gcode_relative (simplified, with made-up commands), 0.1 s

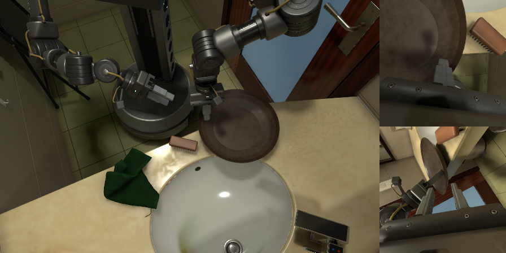R 419 272 906, 3 88 -47, -1 -47 -88, 38. L 421 408 845, 32 13 -94, 37 -93 0, 0. Camera 826 455 1656, -40 -11 -91, -23 97 -1

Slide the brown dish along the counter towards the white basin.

T2 G91 G1 X1.5 Y1.6 Z9.0 A0.1 B-0.5 C-1.5 S15.0
